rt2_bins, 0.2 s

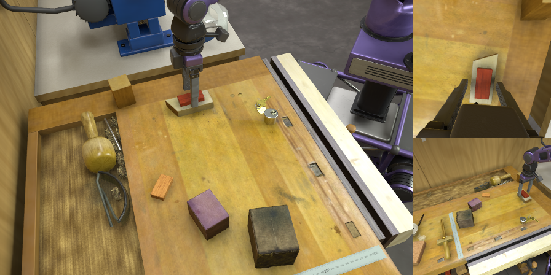R 405 518 47, 4 5 -100, 73 -68 0, 56. Camera 44 1041 649, 33 -54 -78, -88 -47 -5

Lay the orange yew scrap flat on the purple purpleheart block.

0 124 145 139 136 120 146 77
